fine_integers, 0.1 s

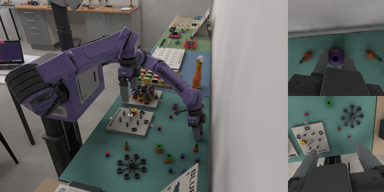R 390 -130 308, 0 0 -100, 0 -100 0, 94. L 690 14 28, 27 -7 -96, -27 -96 0, 35. Base. Camera 638 -798 732, -23 82 -53, 96 27 -1
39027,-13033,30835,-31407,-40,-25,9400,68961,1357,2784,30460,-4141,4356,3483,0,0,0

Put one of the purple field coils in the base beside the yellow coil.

38982,-13011,30856,-31409,-40,-34,9400,66219,1930,5025,30255,-4999,4314,2343,12,0,1
